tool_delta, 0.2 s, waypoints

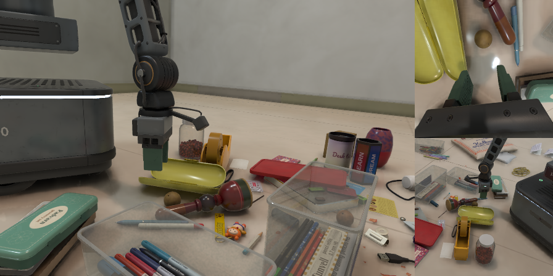R -103 201 567, 1 100 0, -6 0 -100, 45. Camera 311, 1 25 97, 100 -5 0

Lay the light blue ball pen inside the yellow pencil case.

R481545498500499493500
